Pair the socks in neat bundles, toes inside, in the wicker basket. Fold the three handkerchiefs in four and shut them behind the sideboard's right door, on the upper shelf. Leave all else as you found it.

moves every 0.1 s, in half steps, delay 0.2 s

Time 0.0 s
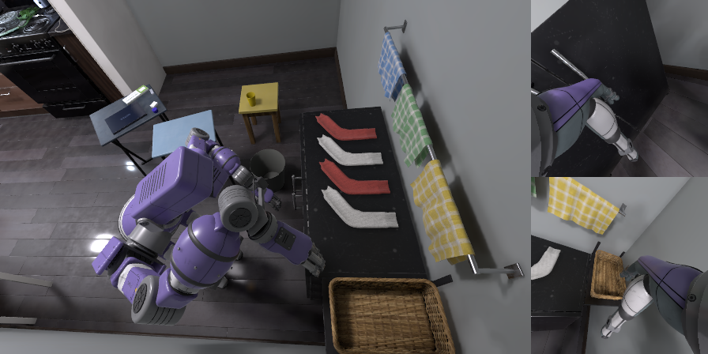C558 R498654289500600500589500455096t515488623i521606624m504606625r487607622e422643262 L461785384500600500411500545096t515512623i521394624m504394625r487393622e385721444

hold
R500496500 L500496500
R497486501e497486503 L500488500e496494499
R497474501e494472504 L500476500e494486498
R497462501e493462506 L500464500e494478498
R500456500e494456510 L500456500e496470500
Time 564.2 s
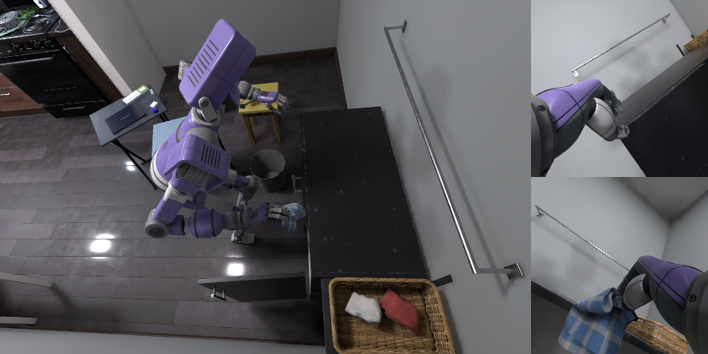C558 R488727345595531497531405499000t514535625i517551625m504550625r487547622e365717331 L489727481560576475429565529028t515475624i521432625m504432625r487431622e377685524

R500552500499500502500e529514443 L500550500e503540497
R503550499e526520456 L500548500e503538497
R502542501e520524469 L500542500e503534497
R500538500e518524475 L502540501e501534496
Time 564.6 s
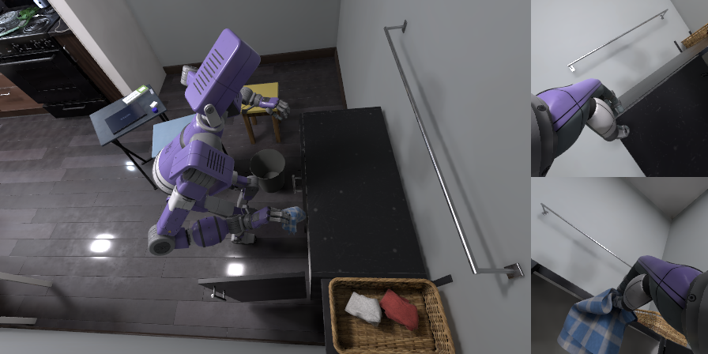C558 R488737345595532496532405499000t514535625i517551625m504550625r487547622e371719319 L489737480559577475429564529028t515475624i521432625m504432625r487431622e378693523

R500542500e518526475 L501544503e501536496
R500544500e519528478 L502546501e503536497
R500546500e521530478 L502554501501500503500e505538498
R502542501e521528480 L502552501500500504500e507538498
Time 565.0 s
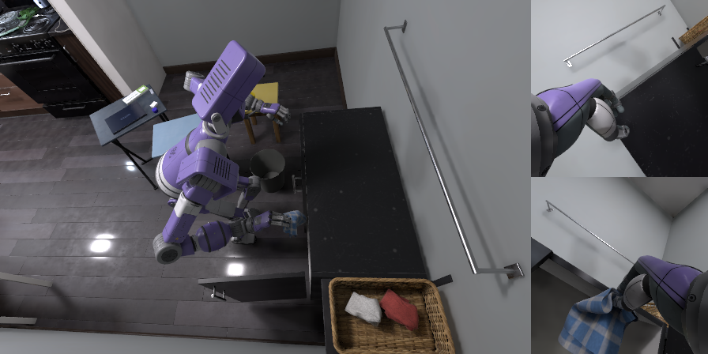C558 R488748345595532496532405499000t514535625i517551625m504550625r487547622e376725313 L490748481559577475429564529028t515475624i521432625m504432625r487431622e379701522

R502536501e518526481 L502548501500500504500e507532498
R500532500e516522481 L500542500e507530498
R498522499501500498500e516516481 L501532498501500503500e504522500
Re513506484 Le503510499
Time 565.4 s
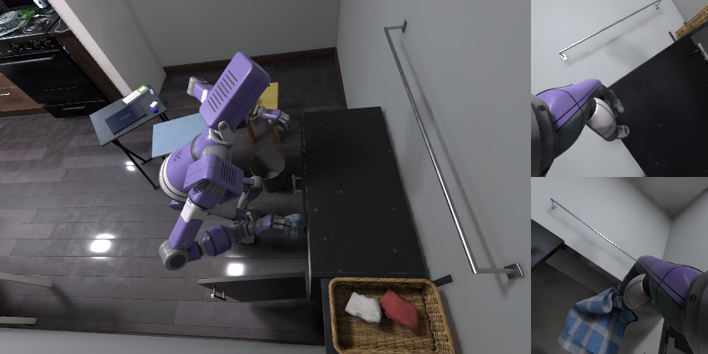C558 R488756345595532496532405499000t514535625i517551625m504550625r487547622e380731309 L490759481557578475427562529028t515475624i521432625m504432625r487431622e380709522

L500504500
hold
hold
hold
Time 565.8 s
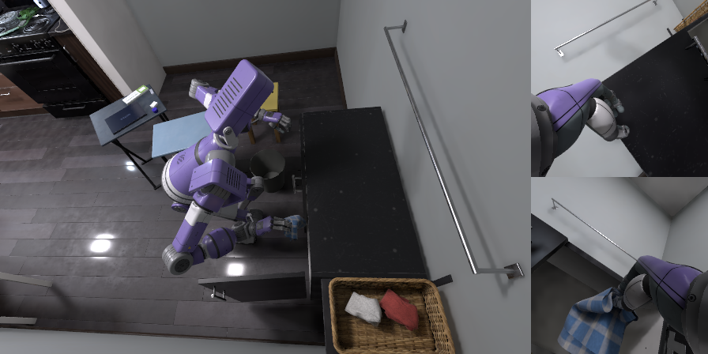C558 R488757345595531497531405499000t514535625i517551625m504550625r487547622e382731307 L490760481557579476427561529028t515475624i521432625m504432625r487431622e381710522

hold
hold
hold
hold
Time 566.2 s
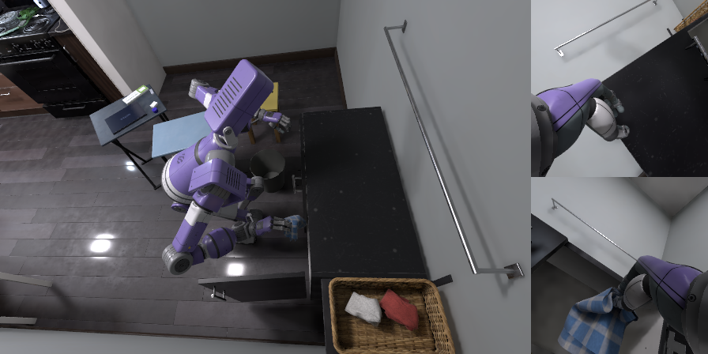C558 R488757345595531497531405499000t514535625i517551625m504550625r487547622e382732307 L490760481557579476427561529028t515475624i521432625m504432625r487431622e381710522

hold
hold
hold
hold
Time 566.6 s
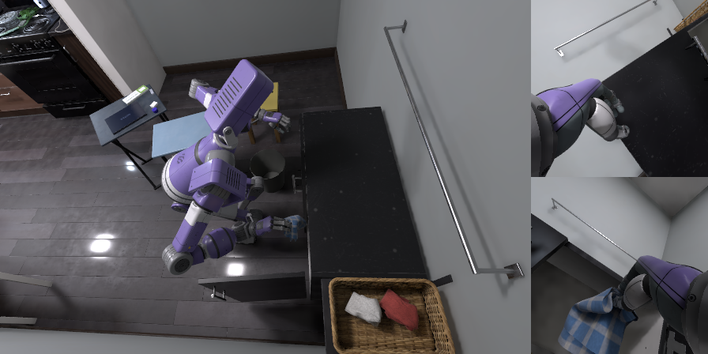C558 R488757345595531497531405499000t514535625i517551625m504550625r487547622e382732307 L490760481557579476427561529028t515475624i521432625m504432625r487431622e381710522

R502516507500498500500
R504530512500496500500
R505534515500496500500
R505534515500496500500
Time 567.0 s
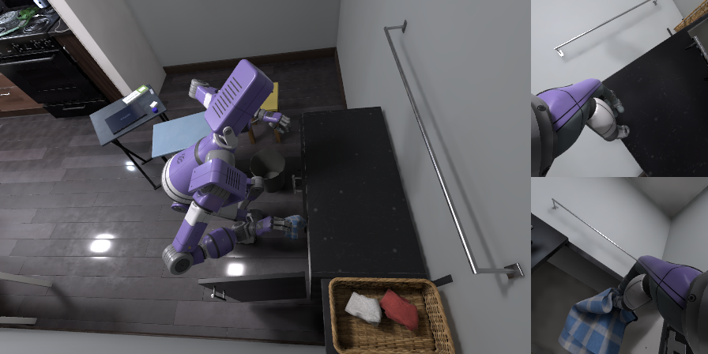C558 R488759346595531497531405499000t514535625i517551625m504550625r487547622e383734308 L490760481557579476427561529028t515475624i521432625m504432625r487431622e381710522

R505534515500494500500
R505534515
R505534515501496503500
R505534515501494503500
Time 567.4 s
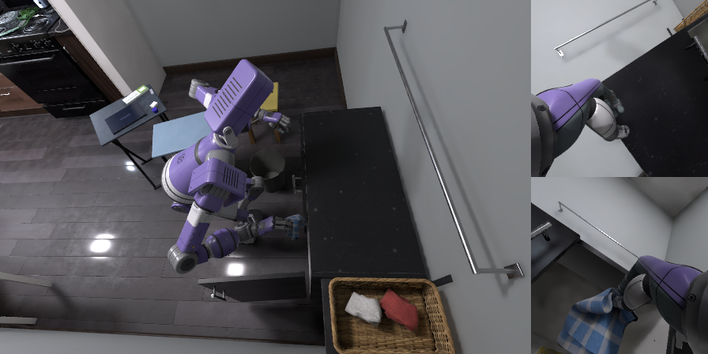C558 R489767350595531501531405500000t514535625i517551625m504550625r487547622e385739310 L490760481556579476427561529028t515475624i521432625m504432625r487431622e381710522

R506534513500494500500
R506532513500496500500
R505532515499496502500
R503530514499496502500
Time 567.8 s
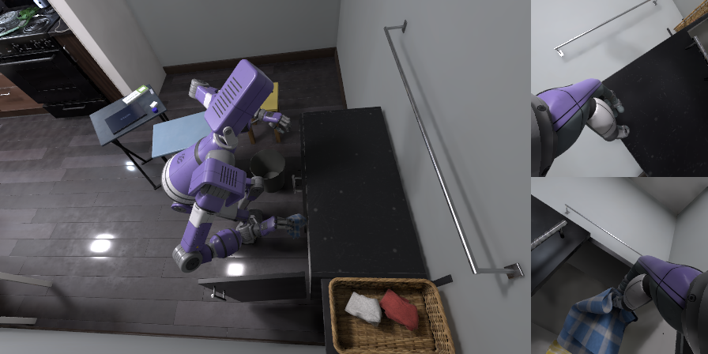C558 R490774353595531504531405501000t514535625i517551625m504550625r487547622e387744312 L490760481556579476427561529028t515475624i521432625m504432625r487431622e381710522

R502518507500496500500
R501506503
hold
hold
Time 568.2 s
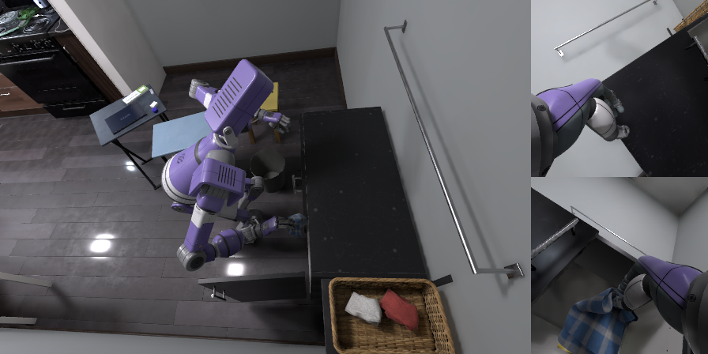C558 R491779355595531506531405502000t514535625i517551625m504550625r487547622e389747313 L490760481557579476427561529028t515475624i521432625m504432625r487431622e381710522

hold
hold
hold
hold
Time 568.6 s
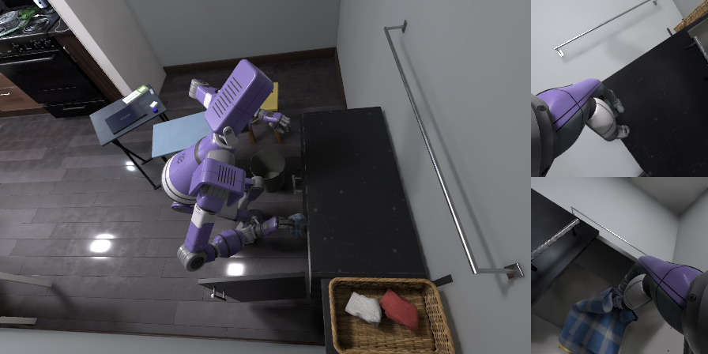C558 R491779355595532507531405502000t514535625i517551625m504550625r487547622e389747313 L490760481557579476427561529028t515475624i521432625m504432625r487431622e381710522

hold
hold
hold
hold
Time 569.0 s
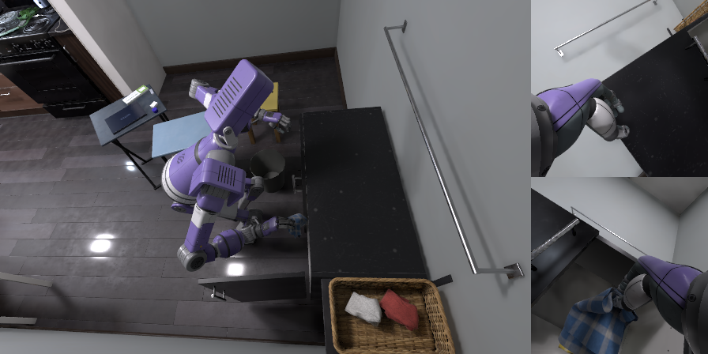C558 R491779355595532507532405502000t514535625i517551625m504550625r487547622e389747313 L490760481557579476427561529028t515475624i521432625m504432625r487431622e381710522

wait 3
Re481506522
Re463514546
Re459516555
Re463516556
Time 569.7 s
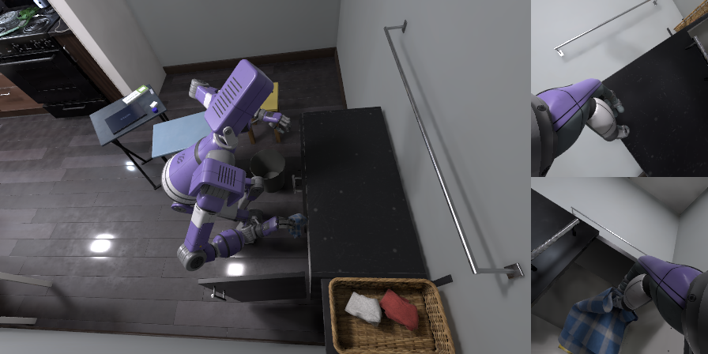C558 R491779355595532507531405502000t514535625i517551625m504550625r487547622e385748317 L490760481557579476427561529028t515475624i521432625m504432625r487431622e381710522

Re467516558
Re476514551
R500500500
hold
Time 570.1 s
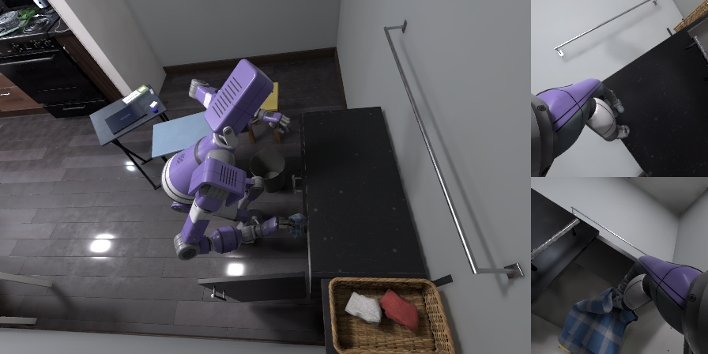C558 R491779355595532506532405502000t514535625i517551625m504550625r487547622e378751329 L490761481556579476427561529028t515475624i521432625m504432625r487431622e381710522

hold
hold
R517502500500502504500
R537504499500502506500e523514490
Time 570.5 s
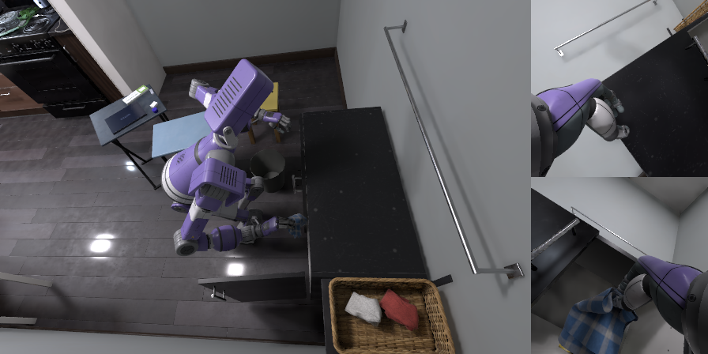C558 R491779355594532506532405502000t514535625i517551625m504550625r487547622e378751330 L490760481557579476427561529028t515475624i521432625m504432625r487431622e381710522

R543506500499502508500e533516481
R543508500499500508500e533514483
R543506500501500509500e533516487
R543506500501502509500e531516491
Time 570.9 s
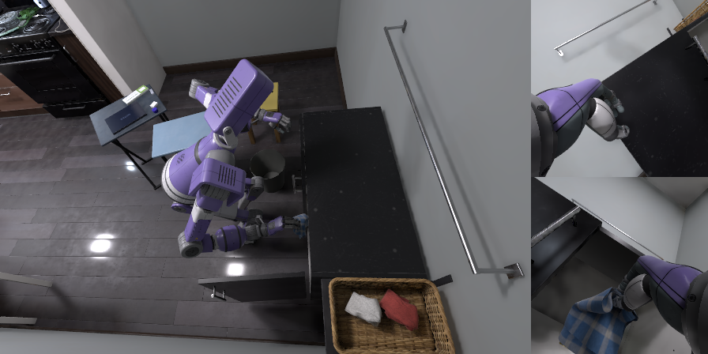C558 R501781355593537505537407502000t514535625i517551625m504550625r487547622e384755327 L490760481557579476427561529028t515475624i521432625m504432625r487431622e381710522

R543506500501502509500e526520504
R543506500499502508500
R544506498500500506500
R541508499499500504500
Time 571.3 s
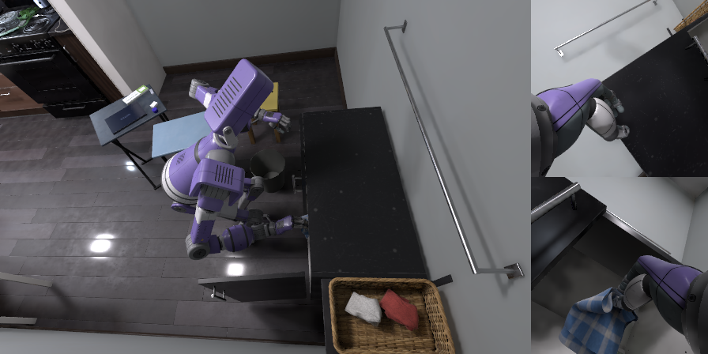C558 R509782355590543504543410501000t514535625i517551625m504550625r487547622e390759328 L490760481556579476427561529028t515475624i521432625m504432625r487431622e381710522

R526506499499500502500
hold
hold
R517504500
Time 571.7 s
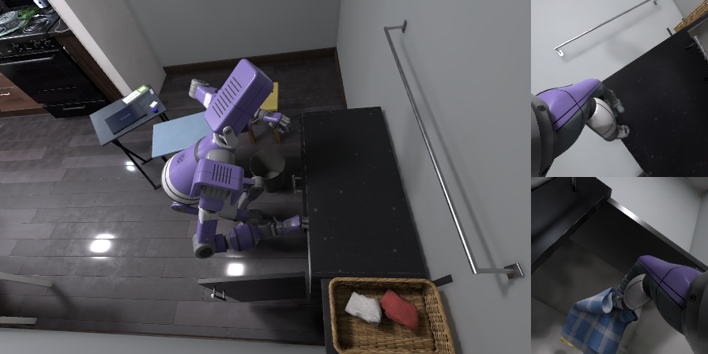C558 R515783355590544504544410502000t514535625i517551625m504550625r487547622e394762329 L490760481557579476427561529028t515475624i521432625m504432625r487431622e381710522

R537508499499500502500
R544508498
R542508497501500503500
R544510498e535520516
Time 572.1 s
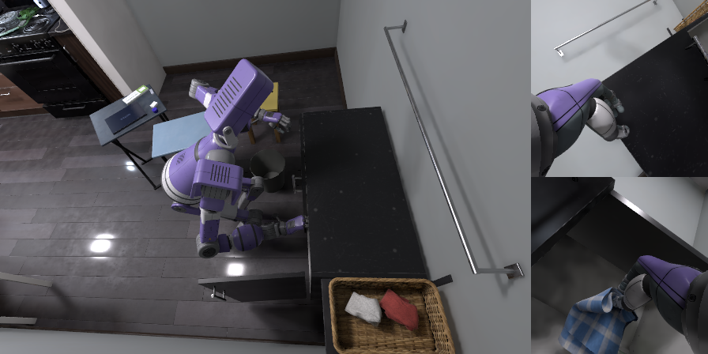C558 R521785355589545504545411502000t514535625i517551625m504550625r487547622e399765330 L490760481556579476427561529028t515475624i521432625m504432625r487431622e381710522

R544510498499500504500e535520516
R544510498
R539508498501500503500
R524504499
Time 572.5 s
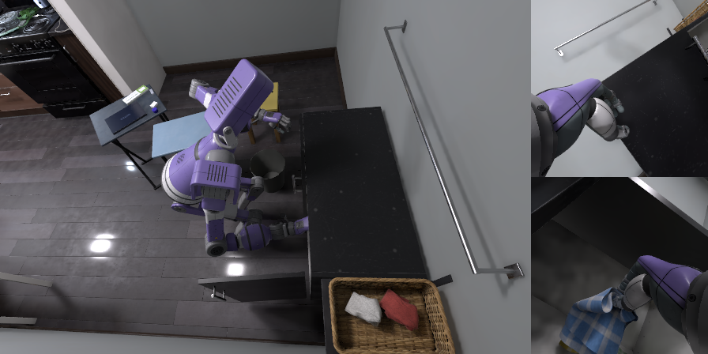C558 R531787355588547504547412502000t514535625i517551625m504550625r487547622e407769332 L490760481556579476427561529028t515475624i521432625m504432625r487431622e381710522

R508502501
hold
hold
hold
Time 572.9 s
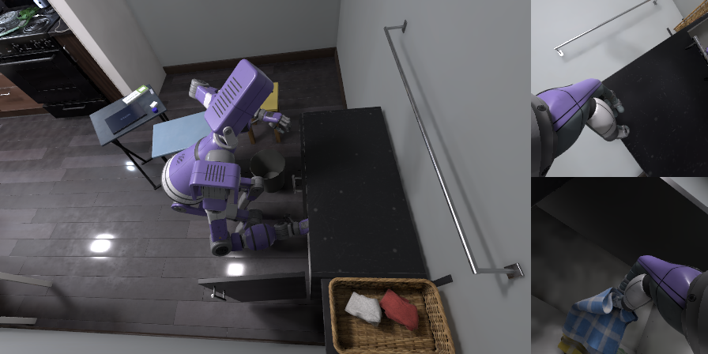C558 R533788355588547504547412502000t514535625i517551625m504550625r487547622e410770333 L490760481556579476427561529028t515475624i521432625m504432625r487431622e381710522

hold
hold
hold
hold
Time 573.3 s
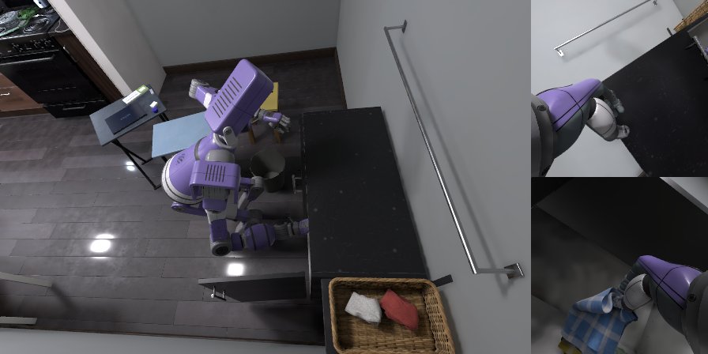C558 R533788355588547504547412502000t514535625i517551625m504550625r487547622e410770333 L490760481557579476427561529028t515475624i521432625m504432625r487431622e381710522

hold
hold
hold
hold
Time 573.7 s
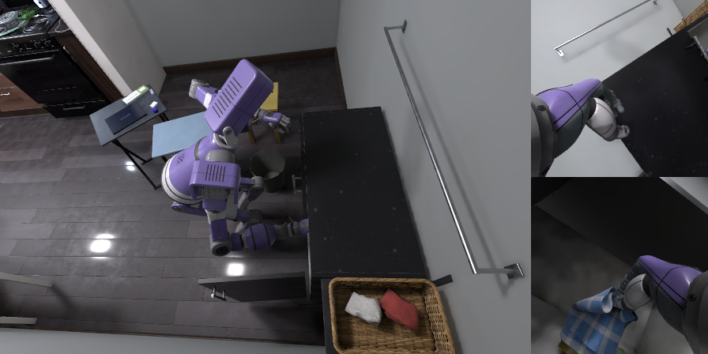C558 R533788355588547504547412502000t514535625i517551625m504550625r487547622e410770333 L490760481557579476427561529028t515475624i521432625m504432625r487431622e381710522

hold
hold
hold
hold
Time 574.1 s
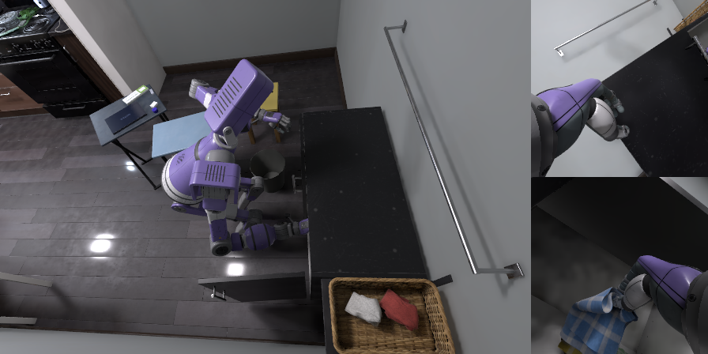C558 R533788355588547504547412502000t514535625i517551625m504550625r487547622e410770333 L490760481557579476427561529028t515475624i521432625m504432625r487431622e381710522

hold
hold
hold
hold
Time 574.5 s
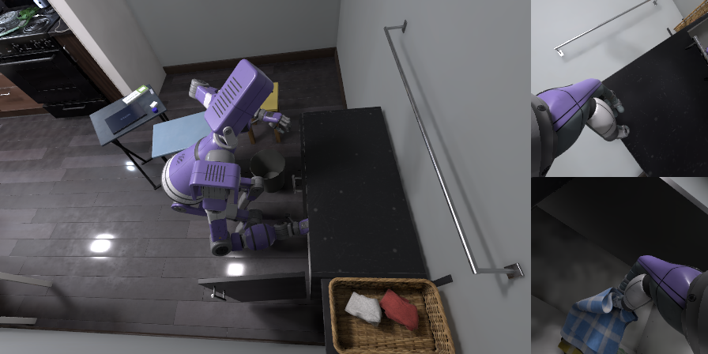C558 R533788355588547504547412502000t514535625i517551625m504550625r487547622e410770333 L490760481556579476427561529028t515475624i521432625m504432625r487431622e381710522

hold
hold
hold
hold
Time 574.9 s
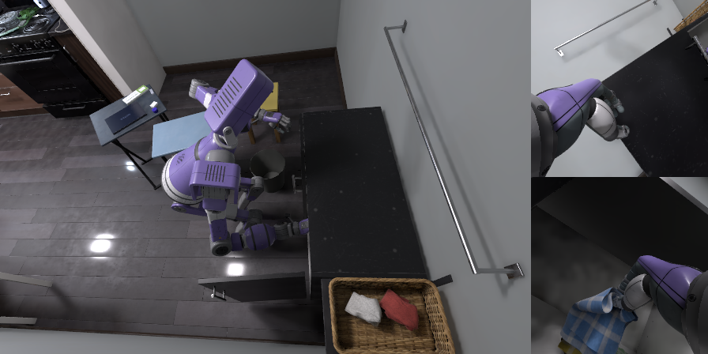C558 R533788355588547504547412502000t514535625i517551625m504550625r487547622e410770333 L490760481557579476427561529028t515475624i521432625m504432625r487431622e381710522

hold
hold
hold
hold
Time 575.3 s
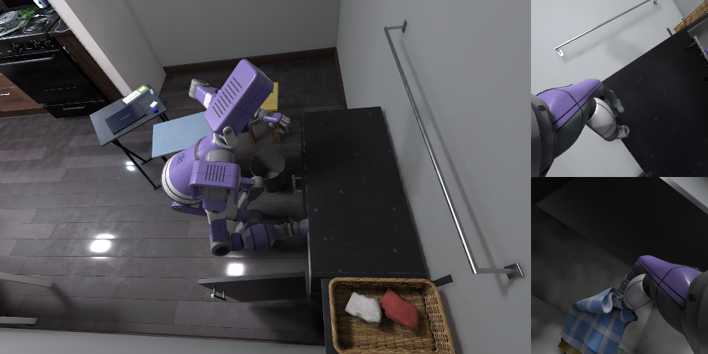C558 R533788355588547504547412502000t514535625i517551625m504550625r487547622e410770333 L490760481557579476427561529028t515475624i521432625m504432625r487431622e381710522

hold
hold
hold
hold
hold
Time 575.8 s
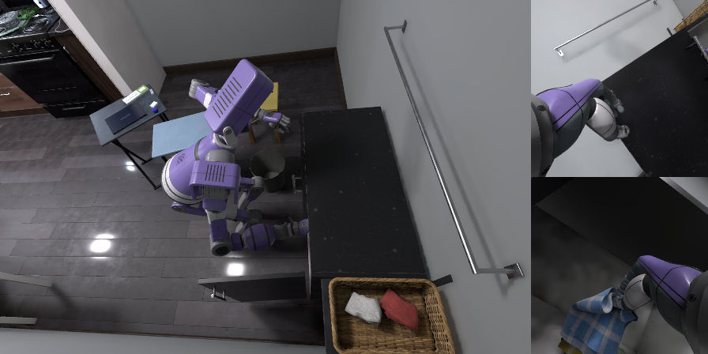C558 R533788355588547504547412502000t514535625i517551625m504550625r487547622e410770333 L490760481557579476427561529028t515475624i521432625m504432625r487431622e381710522

hold
R513506501
R524512499
R529512498
R528512500
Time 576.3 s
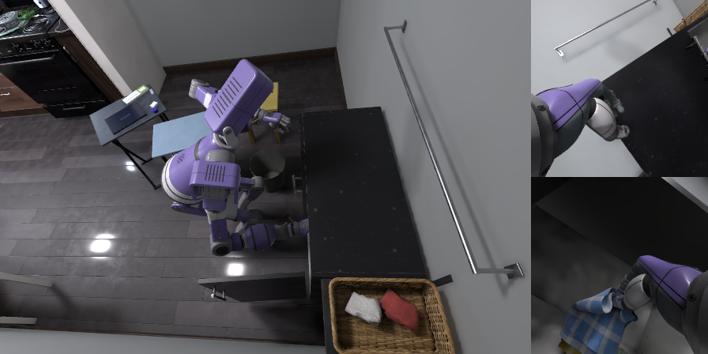C558 R536789355588547504547412502000t514535625i517551625m504550625r487547622e413770333 L490760481556579476427561529028t515475624i521432625m504432625r487431622e381710522

R528514500
R526516499
R511518500
R496522500499500502500
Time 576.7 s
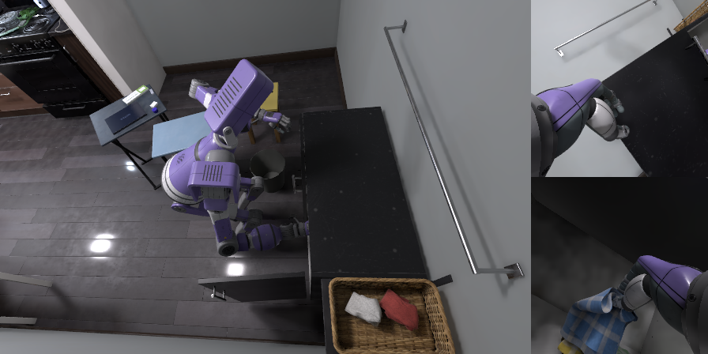C558 R541792355588547504547412502000t514535625i517551625m504550625r487547622e420771332 L490760481556579476427561529028t515475624i521432625m504432625r487431622e381710522

R489526502
R487524501e493500506
R483522500499502502500e486500508
R477520500e481500504
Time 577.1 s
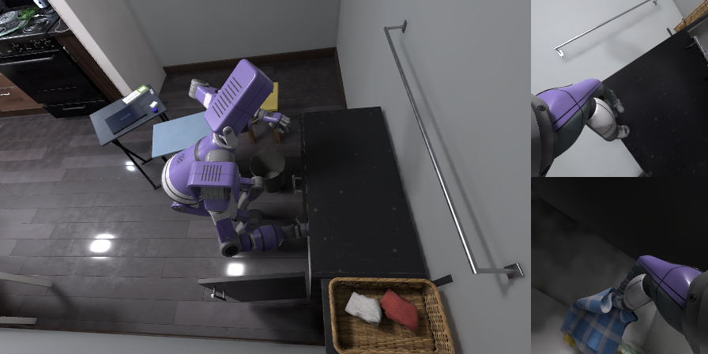C558 R541796355588548504548412502000t514535625i517551625m504550625r487547622e420771332 L490760481557579476427561529028t515475624i521432625m504432625r487431622e381710522

R474516501499502502500
R474516501
R474516501501502503500
R474516501
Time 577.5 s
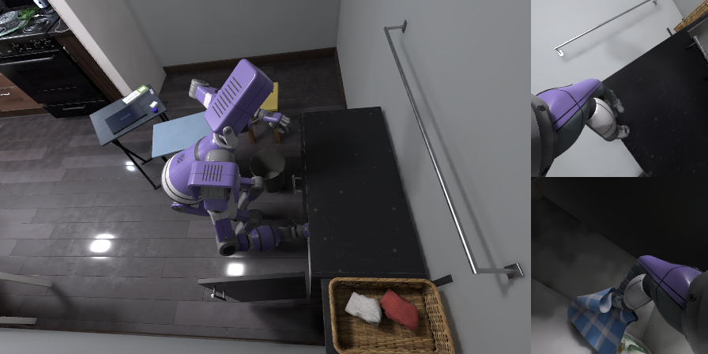C558 R536801355587549503549413502000t514535625i517551625m504550625r487547622e416770333 L490760481556579476427561529028t515475624i521432625m504432625r487431622e381710522

R477516500499502502500
R479516498499502502500
R481516499501502503500
R481514499
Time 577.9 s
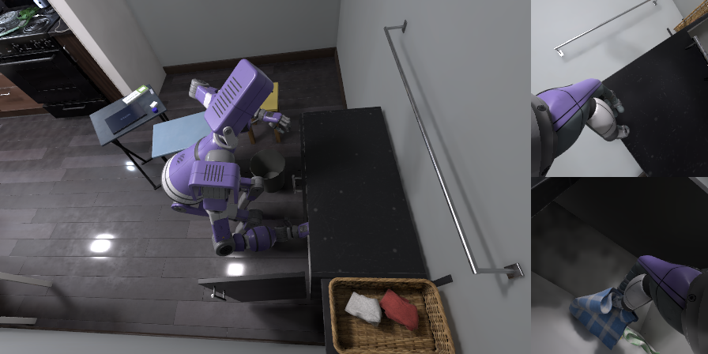C558 R530804355586550502550414501000t514535625i517551625m504550625r487547622e412770333 L490760481556579476427561529028t515475624i521432625m504432625r487431622e381710522

R481514499499502502500
R481516499499502504500
R484516498500502504500
R486516497501502503500
